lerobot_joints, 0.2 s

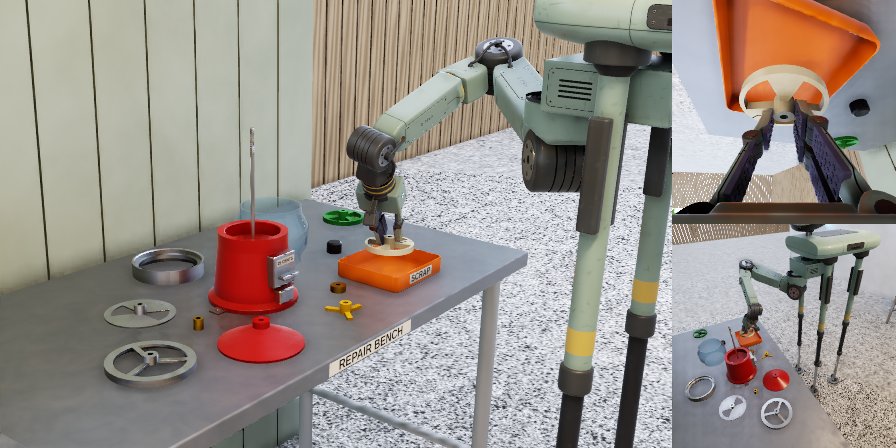R joints 49 109 -101 136 -98 101 -23, 591 -39 93, 18 -54 -82, 95 31 0, 23. Torso joints 610. Base. Camera -368 1381 645, 58 -75 -30, -79 -62 2
{"j1.pos": 49.2, "j2.pos": 108.9, "j3.pos": -100.8, "j4.pos": 135.9, "j5.pos": -97.8, "j6.pos": 101.3, "j7.pos": -22.9, "grip.pos": 19, "t1.pos": 610.4, "forward.pos": 0.0, "left.pos": 0.0, "turn_left.pos": 0.0}

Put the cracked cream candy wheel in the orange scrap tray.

{"j1.pos": 47.8, "j2.pos": 107.1, "j3.pos": -104.6, "j4.pos": 135.5, "j5.pos": -100.9, "j6.pos": 100.2, "j7.pos": -21.4, "grip.pos": 0, "t1.pos": 610.3, "forward.pos": -0.1, "left.pos": 0.0, "turn_left.pos": 0.0}
